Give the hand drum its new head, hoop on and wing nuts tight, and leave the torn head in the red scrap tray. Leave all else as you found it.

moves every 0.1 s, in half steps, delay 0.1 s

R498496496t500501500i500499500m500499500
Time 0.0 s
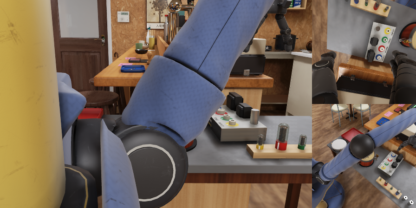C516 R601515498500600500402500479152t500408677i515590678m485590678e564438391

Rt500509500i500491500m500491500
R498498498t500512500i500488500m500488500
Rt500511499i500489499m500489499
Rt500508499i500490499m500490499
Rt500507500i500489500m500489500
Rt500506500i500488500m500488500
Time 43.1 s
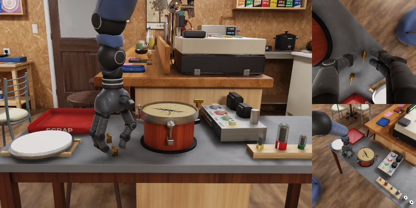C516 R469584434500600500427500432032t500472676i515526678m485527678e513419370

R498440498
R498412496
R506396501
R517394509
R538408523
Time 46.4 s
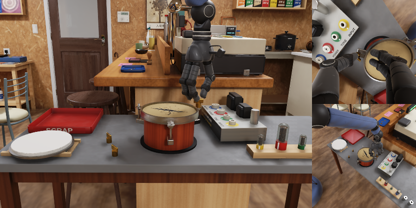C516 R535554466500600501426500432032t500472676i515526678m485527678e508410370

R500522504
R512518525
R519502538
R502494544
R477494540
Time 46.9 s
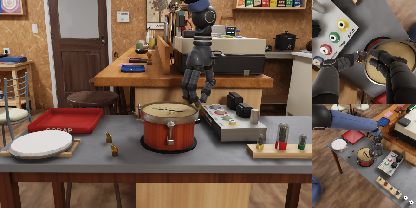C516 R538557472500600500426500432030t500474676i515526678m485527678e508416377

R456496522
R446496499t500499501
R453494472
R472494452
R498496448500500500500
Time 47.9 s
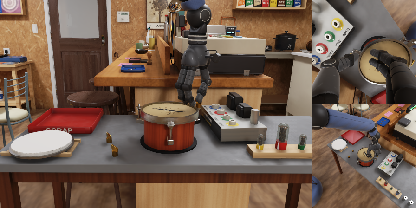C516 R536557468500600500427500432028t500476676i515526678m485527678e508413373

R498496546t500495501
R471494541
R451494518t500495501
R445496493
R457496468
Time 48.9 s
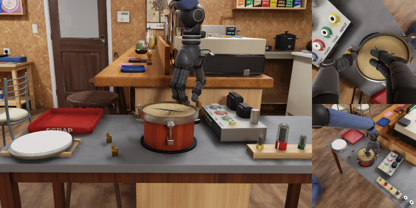C516 R531557466500600501427500432031t500473676i515526678m485527678e509411370

R543498528
R522498542t500497501
R494496547
R467494539t500495501
R449496514t500496501
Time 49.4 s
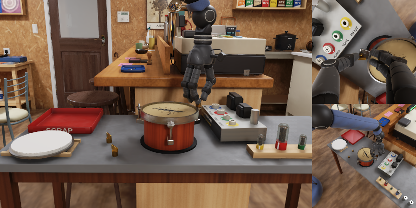C516 R536557475500600500426500432031t500473676i515526678m485527678e507416378

R445496489t500498501
R459494463
R480496450t500502500
R508496449t500504499
R531498459t500504499
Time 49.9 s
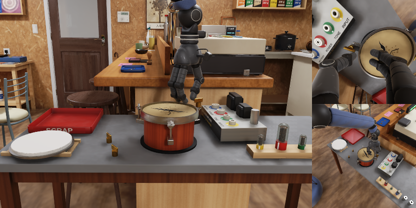C516 R527556469501600501427501432035t500469678i515526678m485527678e508411371

R545498482t500503499
R551496508
R539496533
R516498547
R490496545t500496501
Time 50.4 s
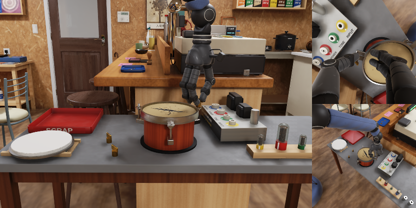C516 R537557472500600500426500432029t500475676i515526678m485527678e508415376

R465496535
R449496510t500496501
R446496485
R461494461
R481496447t500503499
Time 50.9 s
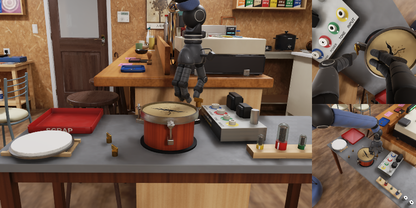C516 R528556474501600500426500432036t500468677i515526678m485527678e507413375

R512496451t500504499
R535496463t500504499
R547496488t500503500
R549496512
R535498533
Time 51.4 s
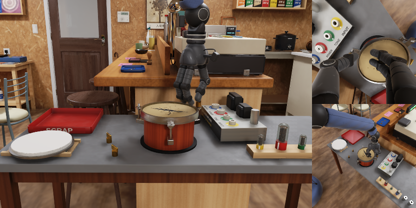C516 R534556467500600500427500432029t500475676i515526678m485527678e508412372

R514498547t500496501
R485496541
R464496527
R469494511
R482494502
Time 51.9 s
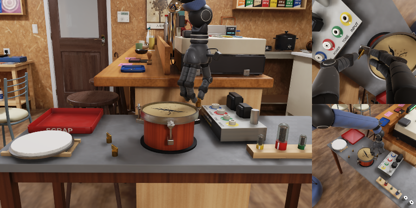C516 R533556476500600500426500432032t500472677i515526678m485527678e507416378

R494496499
hold
hold
hold
R510498495500492500500t500504500i500497500m500496500
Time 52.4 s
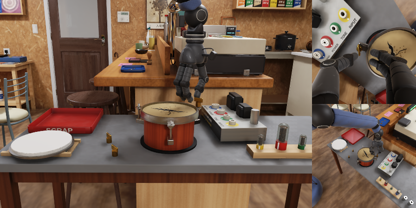C516 R532556477500600500426500432032t500472677i515526678m485527678e506416379

R522500494500484500500t500505500i500496500
R526502494500482500500t500505500m500496500
R524504494500484500500t500505500i500496500m500495500
R514500497502490500500t500505500i500496500
Rt500505500i500496500m500496500
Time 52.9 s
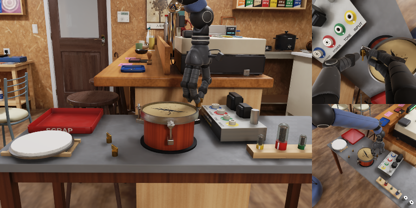C516 R537558476500600500436500423020t500479677i515522678m485521678e506416380

Rt500505500i500496500m500495500
Rt500505500i500496500
Rt500505500i500496500m500495500
Rt500505500i500496500m500495500
Rt500505500i500496500m500495500
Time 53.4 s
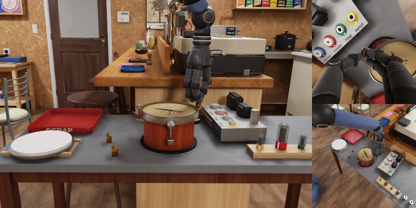C516 R537558476500600500436500423006t500487677i515515678m485514678e506416380

Rt500499500i500496500m500495500
Rt500499500i500496500m500495500
Rt500503499i500500499m500499500
Rt500507498i500499499m500499499
Rt500510496i500497498m500497498
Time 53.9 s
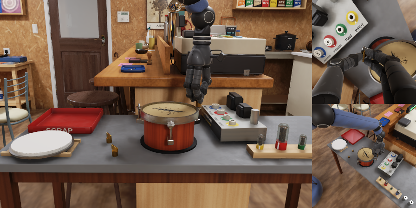C516 R537557476500600500436500423003t500487677i515513678m485511679e506416379

Rt500509496i500495498m500495497
hold
R498496496500498500500
R498494496500492500500
R500494496500490500500
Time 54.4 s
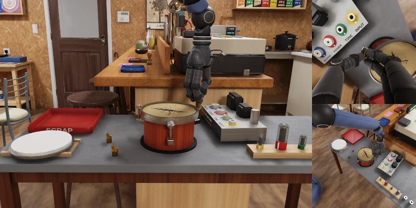C516 R537557476500600500439500421001t500489676i515513677m485511678e506415380

R500494498500494500500
R498492498
R498492496
R500490496
R500486498
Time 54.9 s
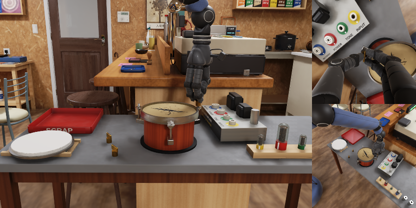C516 R538557476500600500441500420001t500489676i515513677m485512678e505415380

R498484498
hold
hold
hold
R500480498
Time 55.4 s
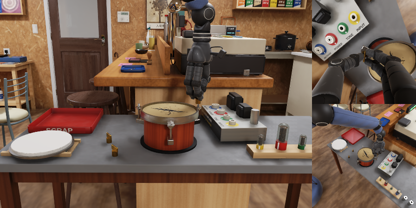C516 R537555476500600500441500420001t500489676i515513677m485512678e505414380

R496464504
R488462527
R478472552
R475486562e485546560
R475494564e485550560
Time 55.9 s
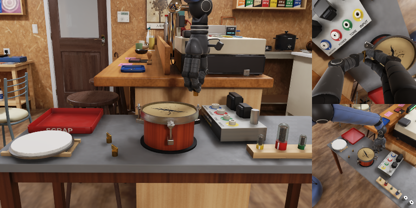C516 R534548484500600500441500420001t500489676i515513677m485512678e501415386

R477500560
R478504552
R480510546e484552552
R482516544e488562549
R485524537e484558550
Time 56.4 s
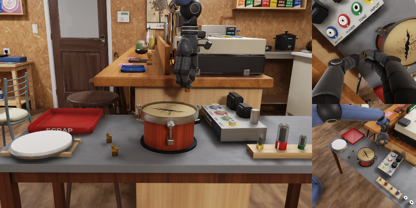C516 R528551502500600500441500420001t500489676i515513677m485512678e496425399

R486542529
R488558525
R490570519
R495584508
R498590500
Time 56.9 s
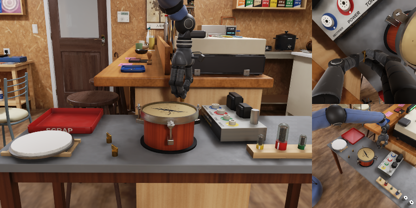C516 R526566509500600499441499420001t500489676i515513677m485512678e493438408

R500580496
R498558496
R497536494
R497520494
R497506494
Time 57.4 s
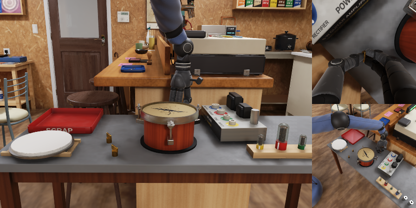C516 R526585509500600500440500420001t500489676i515513677m485512678e493447411

hold
hold
Rt500506498
Rt500502499i500498499m500498499
Rt500499500i500501500m500501500
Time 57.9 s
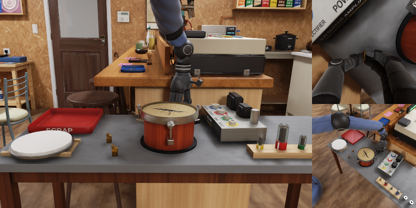C516 R526585509500600500441500420001t500489676i515513677m485511678e493447411

Rt500498500i500502500m500502500
Rt500497500i500503500m500503500
R498496496t500496500i500504500m500504500
Rt500487500i500511500m500510500
Rt500483500i500511501m500512501
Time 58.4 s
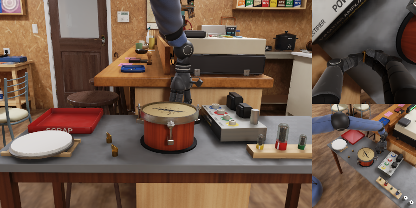C516 R526586509500600500441500420009t500485676i515517677m485515678e493447411

Rt500488500i500508500
Rt500496500i500503500m500505500
Ri500501500m500502500
hold
hold
R499480494
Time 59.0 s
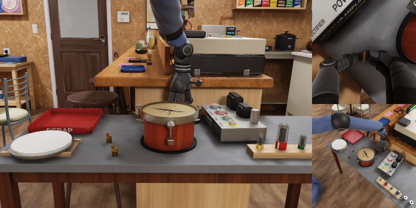C516 R526585509500600500441500420032t500472676i515526678m485526678e493447411

R499460494
R498432496
R497412494
R497408488500498500500e488452497
R494418478e482438496
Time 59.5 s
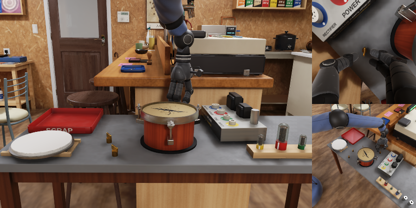C516 R526571509500600501441501419031t500472676i515526678m485526678e494436407

R492426473e477432494
R489440461498498500500e483438487
R486454449e488440479
R483462439e488438473
R477472424500498500500e483428469
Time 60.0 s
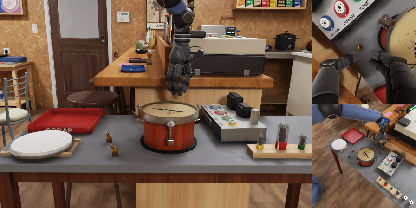C516 R523554497500600500442500419031t500472676i515526678m485526678e491413398

R472482406e489432461
R469490398e506450451
R469496398498498502500
R472498404
R472500410498498500500
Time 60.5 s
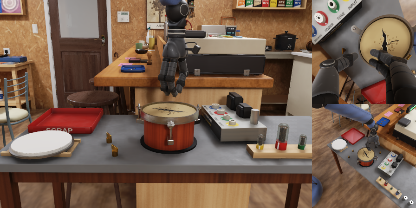C516 R515552471500600501443501418031t500472676i515526678m485526678e492396381

R478504430
R486506453
R492504479
hold
hold
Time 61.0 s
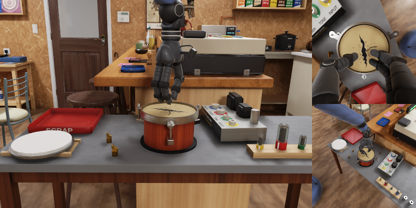C516 R511554461501600500444500417031t500472676i515526678m485526678e493392375

hold
Rt500499500i500501500m500501500
Rt500486504i500514503m500514503
Rt500456503i500541502m500545502
Rt500429492i500569494m500562496
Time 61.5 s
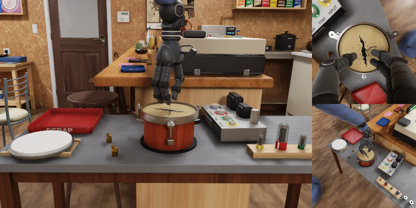C516 R511554461500600500444500417084t500445681i515551681m485552682e493392376

Rt500430481i500568486m500576480
Rt500451478i500553480
Rt500475484i500530484m500532483
Rt500489492m500511492
Rt500494495
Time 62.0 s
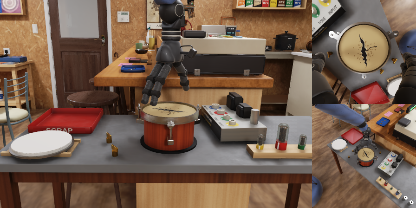C516 R511554461500600500444500417152t500385660i515617662m485617661e493392376

Rt500499498
Rt500499498i500501499
R500502496
R500514498502498500500
R500530498
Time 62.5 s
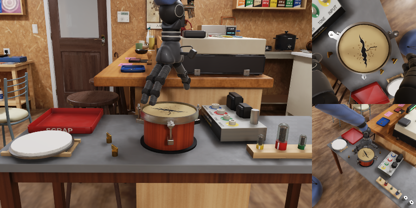C516 R511556461500600500445501417152t500381656i515619660m485618660e493393376

R500542498
R500542498500500500500
R500532496
R498518496
R498504496
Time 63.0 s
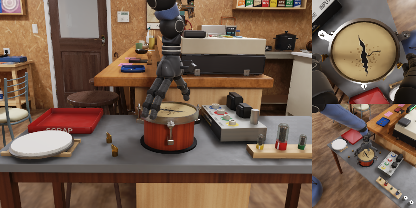C516 R512566461500600500445500417152t500381656i515619660m485618660e496400379

hold
hold
R500498498
hold
hold
